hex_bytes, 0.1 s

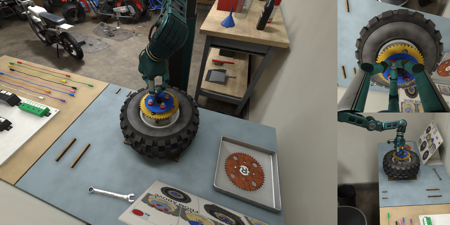R -45 397 434, 0 100 0, 77 0 -63, 9, tips 0 -13 152, 11 6 153, -11 6 152. Base. Camera 615, 1 77 64, 100 -1 0

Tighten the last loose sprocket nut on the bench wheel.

7F77FE7FF80680364DEDE8007F3802800800800800800800800800800
